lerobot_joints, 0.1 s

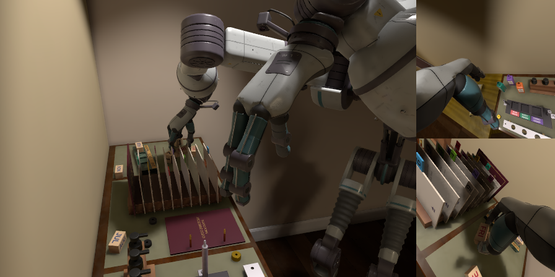R joints 138 24 110 124 121 83 37, 314 -699 87, -2 -7 -100, 97 -24 0, 35, tips 21 19 153, 22 94 154, 8 56 79. L joints 113 12 -51 93 45 -112 57, 783 -77 432, 0 -1 -100, -100 0 0, 119, tips 21 14 152, 30 -130 154, 6 -130 154. Torso joints 403. Base. Camera 1128 101 650, -71 -57 -42, -63 78 0
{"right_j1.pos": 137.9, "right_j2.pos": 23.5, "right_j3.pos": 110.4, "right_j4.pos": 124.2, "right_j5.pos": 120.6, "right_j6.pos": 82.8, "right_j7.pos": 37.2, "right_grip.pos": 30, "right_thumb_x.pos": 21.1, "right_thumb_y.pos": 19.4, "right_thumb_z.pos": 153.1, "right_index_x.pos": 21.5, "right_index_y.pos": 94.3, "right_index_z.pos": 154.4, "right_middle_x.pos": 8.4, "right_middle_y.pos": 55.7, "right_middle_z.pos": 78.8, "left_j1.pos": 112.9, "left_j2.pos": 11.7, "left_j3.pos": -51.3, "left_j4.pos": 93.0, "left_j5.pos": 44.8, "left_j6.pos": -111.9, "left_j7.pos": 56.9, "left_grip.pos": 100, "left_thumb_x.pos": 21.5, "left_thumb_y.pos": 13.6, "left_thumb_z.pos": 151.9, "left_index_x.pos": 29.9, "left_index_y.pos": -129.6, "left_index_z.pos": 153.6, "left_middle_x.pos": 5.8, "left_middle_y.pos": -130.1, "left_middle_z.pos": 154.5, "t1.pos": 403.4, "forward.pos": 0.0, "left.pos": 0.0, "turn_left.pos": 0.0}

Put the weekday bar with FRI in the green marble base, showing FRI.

{"right_j1.pos": 135.4, "right_j2.pos": 21.8, "right_j3.pos": 109.9, "right_j4.pos": 123.1, "right_j5.pos": 123.1, "right_j6.pos": 86.2, "right_j7.pos": 24.7, "right_grip.pos": 17, "right_thumb_x.pos": 21.5, "right_thumb_y.pos": 27.4, "right_thumb_z.pos": 152.3, "right_index_x.pos": 22.5, "right_index_y.pos": 85.8, "right_index_z.pos": 153.6, "right_middle_x.pos": 8.4, "right_middle_y.pos": 54.9, "right_middle_z.pos": 79.4, "left_j1.pos": 112.9, "left_j2.pos": 11.7, "left_j3.pos": -51.3, "left_j4.pos": 93.0, "left_j5.pos": 44.8, "left_j6.pos": -111.9, "left_j7.pos": 56.9, "left_grip.pos": 100, "left_thumb_x.pos": 21.5, "left_thumb_y.pos": 13.6, "left_thumb_z.pos": 151.9, "left_index_x.pos": 29.9, "left_index_y.pos": -129.6, "left_index_z.pos": 153.6, "left_middle_x.pos": 5.8, "left_middle_y.pos": -130.1, "left_middle_z.pos": 154.5, "t1.pos": 403.4, "forward.pos": 0.0, "left.pos": -0.3, "turn_left.pos": 0.0}
